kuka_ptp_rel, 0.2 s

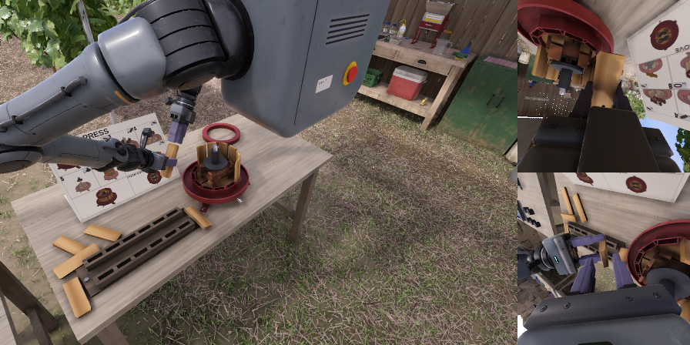R joints 64 20 -87 77 -58 8 -59, 453 41 1047, -20 55 -81, 27 -76 -59, 34. L joints 51 49 -103 95 -4 6 -131, 436 91 984, 28 -76 -59, 94 34 0, 39. Torso joints 656. Base. Camera -317 477 1610, 49 -60 -63, -73 -68 8

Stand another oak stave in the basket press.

R: PTP_REL {A1 -0.98, A2 -1.33, A3 -0.65, A4 -1.55, A5 1.09, A6 -0.49, A7 -0.62}
L: PTP_REL {A1 0.02, A2 -0.08, A3 0.02, A4 -0.07, A5 0.00, A6 0.01, A7 0.02}
L: GRIP(28.9)
